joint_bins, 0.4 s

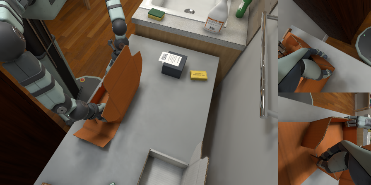R joints 116 54 -12 94 -21 -20 -150, 404 -428 51, 40 -21 -89, -3 97 -24, 0, tips 13 33 104, 17 43 105, 4 44 104, -10 43 103. L joints 77 -17 66 54 48 -22 -128, 377 -150 32, 2 20 -98, 46 87 18, 19, tips 9 -31 105, 23 -76 104, 3 -47 96, -10 -43 93. Torso joints 824. Base. Camera 593 -722 773, -7 53 -84, 99 13 0

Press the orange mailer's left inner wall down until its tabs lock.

124 132 128 131 121 138 118 0 128 128 128 128 128 128 128 128 128 128 128 128 128 128 128 127 128 127 128 10 128 128 128 128 128 128 128 128 128 128 128 128 128 128 128 128
